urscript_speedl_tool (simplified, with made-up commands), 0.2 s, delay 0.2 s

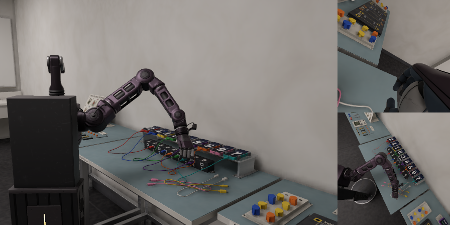R 88 415 1177, 0 100 0, 30 0 -95, 8, tips 14 25 91, 15 54 92, 6 36 62, -8 33 55, -18 33 49. Base. Camera 569, 0 17 99, 100 -1 0

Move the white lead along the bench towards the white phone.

speedl(in_tool([-0.036, 0.034, 0.199, 0.00, -0.01, 0.14]), a=5)
rq_move(229)
set_thumb([0.000, 0.000, 0.000])
set_index([0.000, 0.000, 0.000])
set_middle([0.000, 0.000, 0.000])
set_ring([0.000, 0.000, 0.000])
set_little([0.000, 0.000, 0.000])
set_base([0.000, 0.000, 0.00])
